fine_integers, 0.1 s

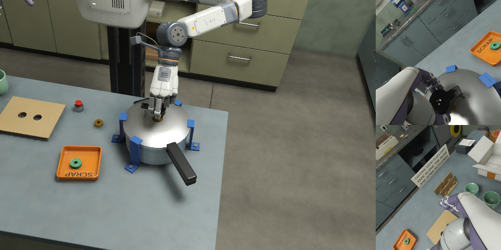R 483 -177 1155, 57 59 -58, 50 -80 -33, 96, tips 15 -12 123, 21 106 124, 4 106 125, -13 107 122, -28 104 102. L 579 276 964, 0 0 -100, -100 -2 0, 43, tips 15 -17 124, 24 -74 125, 6 -75 125, -10 -43 56, -22 -42 51. Camera 1412 413 1777, -69 -3 -72, -14 99 9
48270,-17666,115479,-23554,-4592,-10190,9600,1495,-1202,12307,2111,10564,12424,395,10632,12533,-1255,10667,12163,-2809,10437,10222,57866,27591,96388,22398,-21996,40,4267,1472,-1686,12437,2367,-7399,12520,598,-7507,12538,-978,-4319,5560,-2212,-4213,5059

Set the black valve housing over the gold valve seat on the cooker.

48268,-17660,115479,-23552,-4592,-10189,9600,1492,-1200,12307,2112,10562,12425,393,10631,12533,-1256,10666,12164,-2810,10436,10223,57888,27586,94734,22403,-22000,50,2781,1518,-3483,12138,2263,-6569,12348,590,-6613,12323,-987,-4341,5547,-2148,-4132,5103
